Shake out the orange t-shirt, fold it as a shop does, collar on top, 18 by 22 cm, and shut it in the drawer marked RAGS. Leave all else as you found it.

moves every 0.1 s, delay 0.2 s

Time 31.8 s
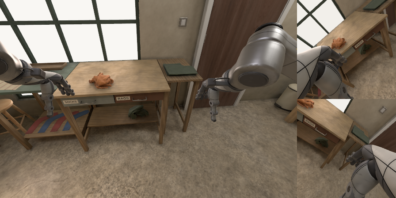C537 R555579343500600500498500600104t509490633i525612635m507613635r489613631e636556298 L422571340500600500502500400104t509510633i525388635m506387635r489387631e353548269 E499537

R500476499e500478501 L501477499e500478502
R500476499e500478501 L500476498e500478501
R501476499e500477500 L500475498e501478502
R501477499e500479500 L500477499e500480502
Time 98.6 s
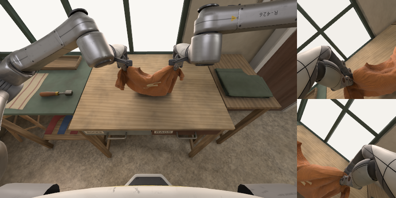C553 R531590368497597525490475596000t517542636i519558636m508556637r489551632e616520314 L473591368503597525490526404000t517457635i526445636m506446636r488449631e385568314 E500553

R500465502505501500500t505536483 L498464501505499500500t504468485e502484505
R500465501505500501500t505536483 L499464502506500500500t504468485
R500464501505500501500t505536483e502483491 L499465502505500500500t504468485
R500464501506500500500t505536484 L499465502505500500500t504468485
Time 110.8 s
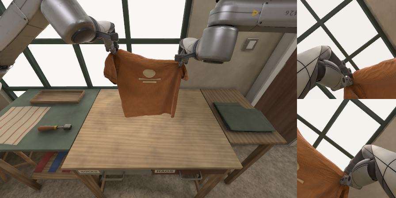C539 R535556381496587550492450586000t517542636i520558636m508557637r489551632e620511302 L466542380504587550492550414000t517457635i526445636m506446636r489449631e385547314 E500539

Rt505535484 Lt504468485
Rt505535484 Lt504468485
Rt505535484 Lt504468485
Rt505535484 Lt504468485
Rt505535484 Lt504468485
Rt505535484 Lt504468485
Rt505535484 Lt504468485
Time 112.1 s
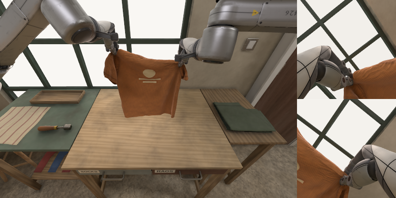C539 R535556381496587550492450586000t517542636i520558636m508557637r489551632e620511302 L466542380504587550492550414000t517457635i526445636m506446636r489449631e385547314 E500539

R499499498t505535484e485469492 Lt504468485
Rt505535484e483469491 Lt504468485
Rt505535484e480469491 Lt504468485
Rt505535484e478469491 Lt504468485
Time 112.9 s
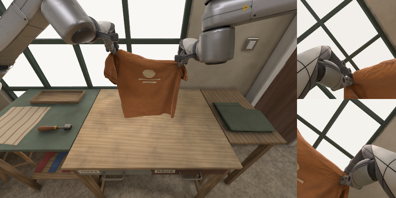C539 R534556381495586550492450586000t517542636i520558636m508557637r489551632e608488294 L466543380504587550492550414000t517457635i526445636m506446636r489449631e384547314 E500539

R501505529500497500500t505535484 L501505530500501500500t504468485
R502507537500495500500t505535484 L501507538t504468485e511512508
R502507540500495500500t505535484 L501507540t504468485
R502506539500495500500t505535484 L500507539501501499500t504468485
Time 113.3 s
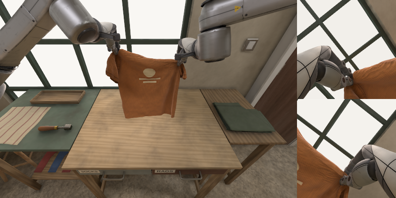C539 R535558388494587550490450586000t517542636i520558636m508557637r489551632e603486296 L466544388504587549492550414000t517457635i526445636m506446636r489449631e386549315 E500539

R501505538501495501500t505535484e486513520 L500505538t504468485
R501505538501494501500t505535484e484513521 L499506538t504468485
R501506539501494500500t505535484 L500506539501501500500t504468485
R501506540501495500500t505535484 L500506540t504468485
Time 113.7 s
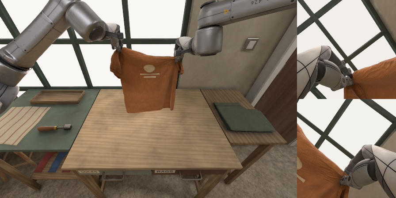C539 R535561405491587549483450585000t517542636i520558636m508557637r489551632e599490303 L466548404505587549491549413000t517457635i526445636m506446636r489449631e391552318 E500539

R501508540500495501500t505535484 L500507540501501500500t504468485
R501508539500495501500t505535484e450504522 L500507539t504468485e523506512
R501505540502495501500t505535484e430501521 L500506539501501499500t504468485
R499501540503495500500t505535484e434512523 L499506538t504468485
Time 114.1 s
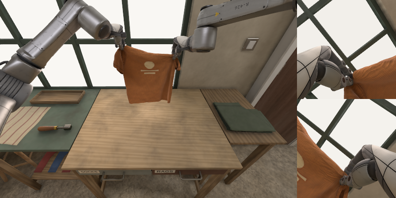C539 R535564421487587547477451584000t517542636i520558636m508556637r489551632e590494310 L466551421505587549490549413000t517457635i526445636m506446636r489449631e398553322 E500539

R498502539502495500500t505535484e454528525 L499506538t504468485
R500505536500496500500t505535484e472538526 L501506536502501500500t504468485e528488510
R503506529500497500500t505535484 L502504530t504468485
R503504519501498500500t505535484 L501501520t504468485
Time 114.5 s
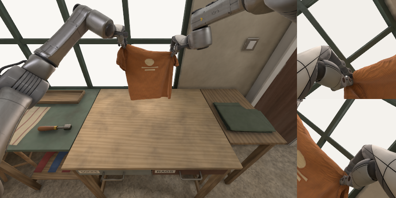C539 R535566438482587547471450581000t517542636i519558636m508557637r489551632e567497318 L466554438507587548490549413000t517457635i526445636m506446636r489449631e409553327 E500539

R501501508t505535484 L501500508t504468485
Rt505535484 Lt504468485
Rt505535484 Lt504468485
Rt505535484 Lt504468485
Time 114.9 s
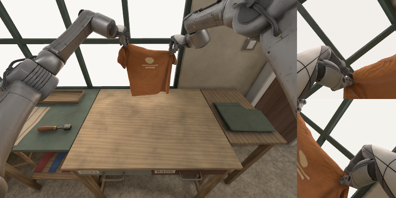C539 R535568448481587546468450581000t517542636i519558636m508556637r489551632e561507323 L466556447507587549489550414000t517457635i526445636m506446636r489449631e415549328 E500539

Rt505535484 Lt504468485
Rt505535484 Lt504468485
R502500499t505535484 L502498499t504468485
Rt505535484 Lt504468485
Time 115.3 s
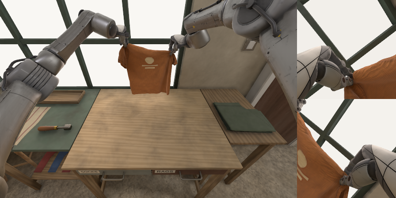C539 R535568448481587546468450580000t517542636i519558636m508556637r489551632e562507324 L466556448507587550489550414000t517457635i526445636m506446636r489449631e415550329 E500539

R502499498t505535484 L501498498t504468485
Rt505535484 Lt504468485
Rt505535484 Lt504468485
Rt505535484 Lt504468485
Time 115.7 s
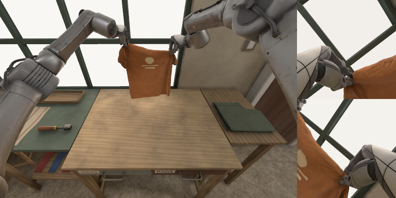C539 R535568448481587546468450580000t517542636i519558636m508556637r489551632e562507324 L466556448507587550489550414000t517457635i526445636m506446636r489449631e415549329 E500539

Rt505535484 Lt504468485
Rt505535484 Lt504468485
Rt505535484 Lt504468485
Rt505535484 Lt504468485
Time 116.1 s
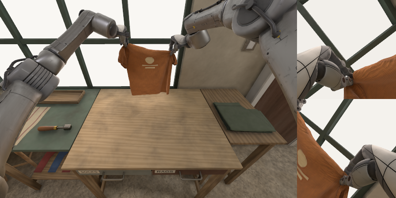C539 R535569448481587546468450580000t517542636i519558636m508556637r489551632e562507324 L466556448507587550489550414000t517457635i526445636m506446636r489449631e415549329 E500539

Rt505535484 Lt504468485
Rt505535484 Lt504468485
Rt505535484 Lt504468485
Rt505535484 Lt504468485
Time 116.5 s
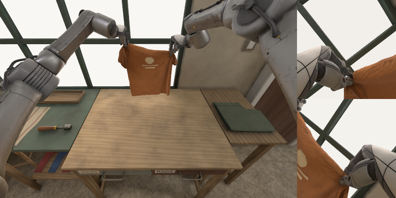C539 R535569448481587546468450580000t517542636i519558636m508556637r489551632e562507324 L466556448507587550489550414000t517457635i526445636m506446636r489449631e415549329 E500539

Rt505535484 Lt504468485
Rt505535484 Lt504468485
Rt505535484 Lt504468485
Rt505535484 Lt504468485
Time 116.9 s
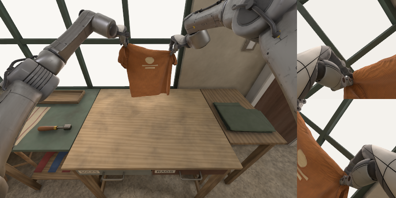C539 R535569448481587546468450580000t517542636i519558636m508556637r489551632e562507324 L466556448507587550489550414000t517457635i526445636m506446636r489449631e415549329 E500539

Rt505535484 Lt504468485
Rt505535484 Lt504468485
Rt505535484 Lt504468485
Rt505535484 Lt504468485
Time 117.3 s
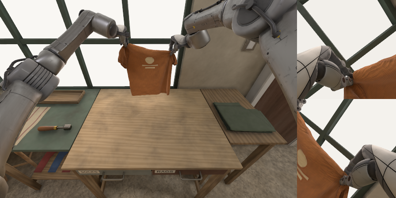C539 R535569448481587546468450580000t517542636i519558636m508556637r489551632e562507324 L466556448507587550489550414000t517457635i526445636m506446636r489449631e415549329 E500539

Rt505535484 Lt504468485
Rt505535484 Lt504468485
Rt505535484 Lt504468485
Rt505535484 Lt504468485
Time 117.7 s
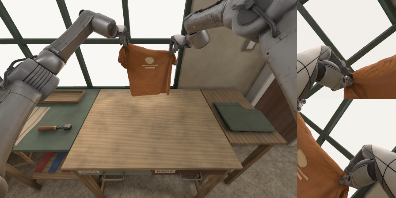C539 R535569448481587546468450580000t517542636i519558636m508556637r489551632e562507324 L466556448507587550489550414000t517457635i526445636m506446636r489449631e415549329 E500539

Rt505535484 Lt504468485
R501500497t505535484 Lt504468485
R500504493t505535484 L501504494t504468485
R500511489t505535484 L501511489t504468485
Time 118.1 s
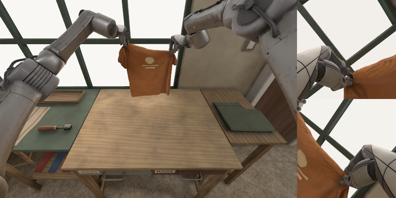C539 R535569448481587546468450580000t517542636i519558636m508556637r489551632e562507324 L466556448507587550489550414000t517457635i526445636m506446636r489449631e415549329 E500539

R501521483500501500500t505535484 L500520483t504468485
R501529478500502500500t505535484 L499527478t504468485
R501532475t505535484 L500531475t504468485
R501531474500501500500t505535484 L500530473499501500500t504468485
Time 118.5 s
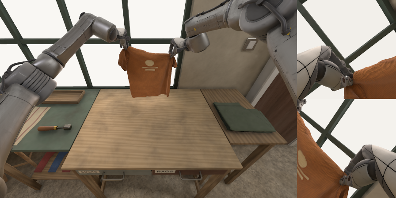C539 R535573445481587547468450580000t517542636i519558636m508556637r489551632e567507323 L466560444507586550489550414000t517457635i526445636m506446636r489449631e411553328 E500539

R501530472500501500500t505535484 L501529472t504468485
R500528471499502500500t505535484e539526499 L500529471t504468485e485523490
R500527471t505535484e536529499 L500529470t504468485e486524489
R501527471500501500500t505535484e532529498 L500528470t504468485
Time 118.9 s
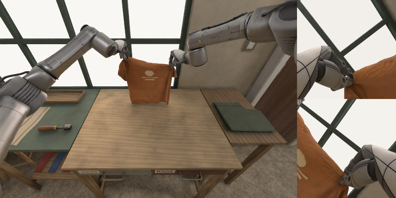C539 R535588433483586547470450581000t517542636i519558636m508557637r489551632e589514322 L466575433507586550488550414000t517457635i526445636m506446636r489449631e400564322 E500539

R500527471500501500500t505535484e525526498 L500527470t504468485
R499528470500501501500t505535484e521525498 L500528470t504468485
R499527471500501501500t505535484e519526498 L500528470t504468485
R500526471500502500500t505535484e516525498 L500527470t504468485
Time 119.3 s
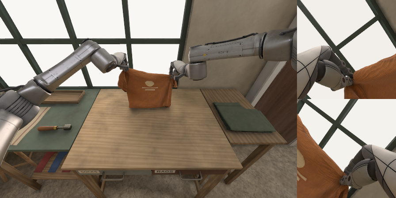C539 R535599422485587547472450582000t517542636i519558636m508557637r489551632e601524320 L466587421507586550488550414000t517457635i526445636m506446636r489449631e392573316 E500539

R500526471t505535484e513522498 L500527470t504468485
R500527471500501500500t505535484e514528498 L500528470t504468485
R499528471500501500500t505535484e522545494 L500528470t504468485
R499528471500502500500t505535484e529566488 L500528470t504468485
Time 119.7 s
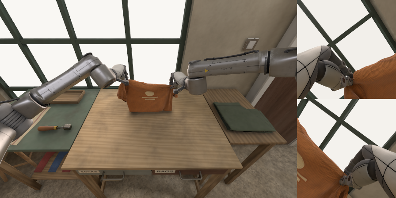C539 R535610410486587548474450583000t517542636i519558636m508557637r489551632e609534319 L466599409507586550488550414000t517457635i526445636m506446636r489449631e387580310 E500539

R500527472t505535484e532583479 L501527471t504468485
R501526473500501501500t505535484e526597471 L501526472t504468485
R500525473500501501500t505535484e516610461 L501525472t504468485e494512489
R499525474501501501500t505535484e500623451 L500523475t504468485e490488497
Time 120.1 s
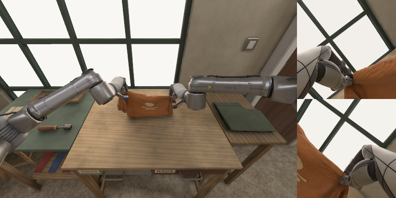C539 R535622399487587548476451584000t517542636i519558636m508557637r489551632e621565311 L466611397507587550488550414000t517457635i526445636m506446636r489449631e383588304 E500539

R502520480501502500500t505535484e488606451 L499513485t504468485e493479504
R505511489t505535484e488560470 Lt504468485
R502503497t505535484 L500500499499500500500t504468485
Rt505535484 Lt504468485
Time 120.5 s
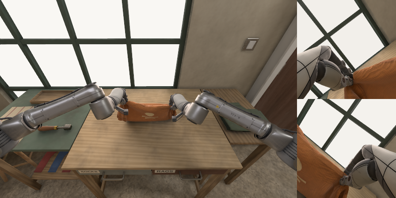C539 R535631390488587547478451584000t517542636i519558636m508556637r489551632e620603294 L466618390507586550488550414000t517457635i526445636m506446636r489449631e380584303 E500539

Rt505535484 Lt504468485
Rt505535484 Lt504468485
Rt505535484 L500498498t504468485
R498497498t505535484 L499498498t504468485
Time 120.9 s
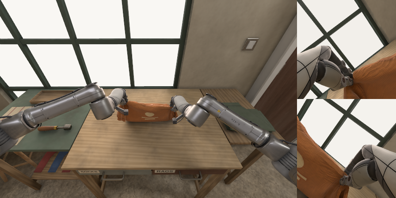C539 R536631390488587548478451584000t517542636i519558636m508556637r489551632e620604294 L466619390507587549488549414000t517457635i526445636m506446636r489449631e380584303 E500539

Rt505535484 L498498498t504468485
R498498499t505535484 Lt504468485
Rt505535484 Lt504468485
Rt505535484 Lt504468485
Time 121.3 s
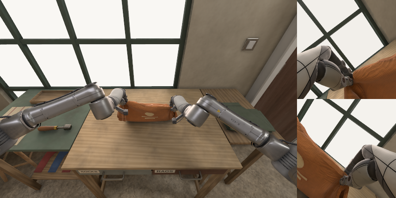C539 R535631390488587548478450584000t517542636i519558636m508556637r489551632e620604294 L466618390507587549488549414000t517457635i526445636m506446636r489449631e380584303 E500539

Rt505535484 Lt504468485
Rt505535484 Lt504468485 E500502
Rt505535484 Lt504468485 E500517
Rt505535484 Lt504468485 E500539
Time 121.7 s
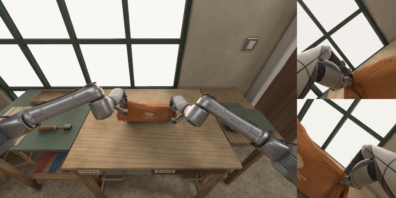C539 R535631390488587548478450584000t517542636i519558636m508556637r489551632e620604294 L466618390507587549488549414000t517457635i526445636m506446636r489449631e380584303 E500539

Rt505535484 Lt504468485 E500556
Rt505535484 Lt504468485 E500553
Rt505535484 Lt504468485
Rt505535484 Lt504468485
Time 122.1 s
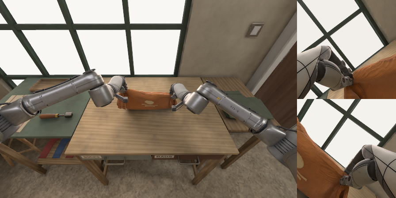C548 R535628391488587548478450584000t517542636i519558636m508556637r489551632e620601296 L466615391507587549488549414000t517457635i526445636m506446636r489449631e380581304 E500548

Rt505535484 Lt504468485
Rt505535484 Lt504468485
Rt505535484 Lt504468485
Rt505535484 Lt504468485
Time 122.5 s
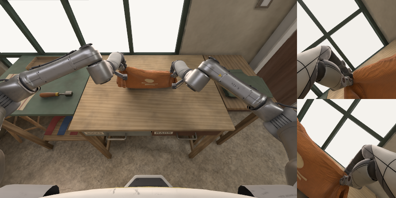C553 R535626393488587548478450584000t517542636i519558636m508556637r489551632e620599297 L466613392507587549488549414000t517457635i526445636m506446636r489449631e380579306 E500553

Rt505535484 Lt504468485
R500501497t505535484 L500501497499500500500t504468485
R500505493497501500500t505535484 L500506493497500501500t504468485
R500510488494502499500t505535484 L500512487494500501500t504468485
R499515484491502498500t505535484 L500518481491500502500t504468485
R499519481490502498500t505535484 L500522477489500502500t504468485
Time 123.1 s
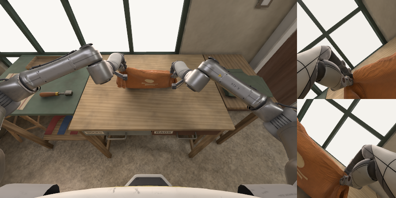C553 R535628391488588546479453586000t517542636i520558636m508556637r489551632e620600296 L466615390507588546488547412000t517457635i526445636m506446636r489449631e380579306 E500553

R499520479489503498500t505536484 L501524476489500502500t504468485
R499520479489503497500t505536484e494506500 L501524476489500502500t504468485
R499520480488503497500t505536484 L501524476489500502500t504468485
R499519481489503498500t505536484 L500524476489500502500t504468485
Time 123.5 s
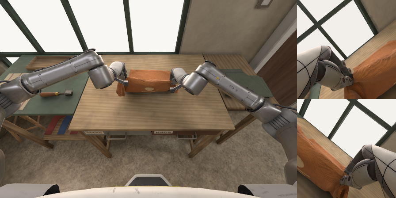C553 R535636383492594533481466592000t517542636i520558636m508556637r489551632e619601296 L466625381505594533487533407000t517457635i526445636m506446636r489449631e379580305 E500553

R500518482491502498500t505536483 L500523476491500501500t504468485
R500516483492502499500t505536483 L500523475492500501500t504468485
R500514483493502499500t505536483 L501523474493500501500t504468485
R500513484494501499500t505536483 L501523474494500501500t504468485
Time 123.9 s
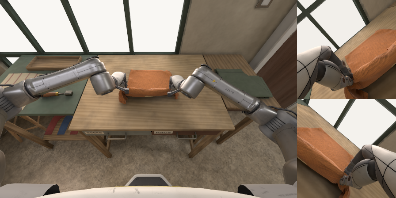C553 R535645375497598520483480597000t517542636i520558636m508556637r489551632e618603296 L466636371503598520486520403000t517457635i526445636m506446636r489449631e379583304 E500553

R500513485495501499500t505536483 L500523474495500501500t504468485
R500512484495501499500t505536483 L500523473494500501500t504468485
R499512482494501499500t505536483 L500521473494500501500t504468485
R499511481494501499500t505536483e498507495 L500520472494500501500t504468485e500514491
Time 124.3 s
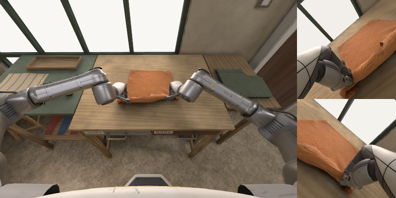C553 R535651367498599511485489598000t517542636i520558636m508556637r489551632e617605294 L466647359501599510486510401000t517457635i526445636m506446636r489449631e379588300 E500553

R500510479494501499500t505536483 L500518471495500501500t504468485e499514490
R500508480495500499500t505536483 L500515473495500501500t504468485
R500506483496500499500t505536483 L500511478496500501500t504468485
R500504488497500500500t505536483 L500507485497500500500t504468485
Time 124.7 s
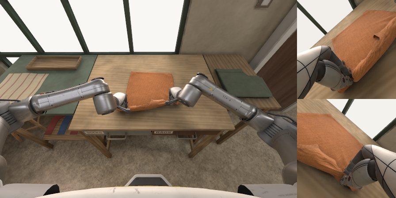C553 R535655360499600503486497599000t517542636i520558636m508556637r489551632e617607292 L466654349500600503486503401000t517457635i526445636m506446636r489449631e379592297 E500553

R500502494t505536483 L500503493t504468485
Rt505536483 Lt504468485
Rt505536483 Lt504468485
Rt505536483 Lt504468485
